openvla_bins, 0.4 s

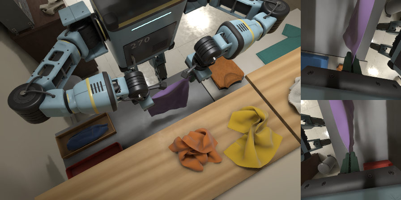R -17 6 793, 14 26 96, 47 83 -29, 2. L 183 -94 822, -5 36 93, -47 -83 30, 2. Base. Camera 1045, -6 -37 -93

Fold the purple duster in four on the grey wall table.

121 114 134 131 114 132 7 119 115 136 145 138 125 7 128 128 128
